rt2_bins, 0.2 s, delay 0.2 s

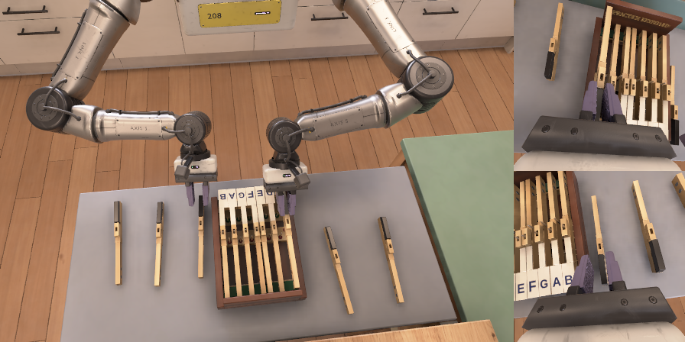R 512 -145 71, 73 -4 -68, -6 -100 -1, 23. L 568 57 96, 73 -1 -68, -1 -100 0, 12. Camera 867 -72 871, -46 8 -88, 12 99 3

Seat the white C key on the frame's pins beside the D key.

0 129 128 125 128 128 128 193 128 128 124 128 128 128 254
